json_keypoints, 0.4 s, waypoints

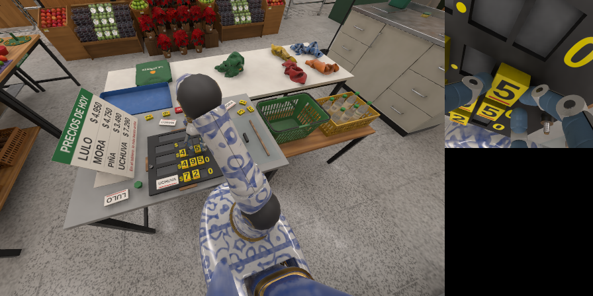R 441 111 36, -40 0 -92, -6 -100 2, 28, tips 0 -37 146, 6 5 146, -19 11 147. Base. Camera 7 130 670, 52 -17 -84, -30 -95 0
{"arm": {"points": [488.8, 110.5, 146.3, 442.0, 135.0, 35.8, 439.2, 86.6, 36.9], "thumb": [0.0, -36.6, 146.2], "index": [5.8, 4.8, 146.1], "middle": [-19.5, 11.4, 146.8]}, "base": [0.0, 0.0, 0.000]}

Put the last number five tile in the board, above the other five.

{"arm": {"points": [488.8, 110.4, 146.4, 442.3, 139.2, 35.9, 439.1, 82.3, 37.1], "thumb": [0.0, -45.4, 146.2], "index": [8.8, 6.8, 146.1]}}
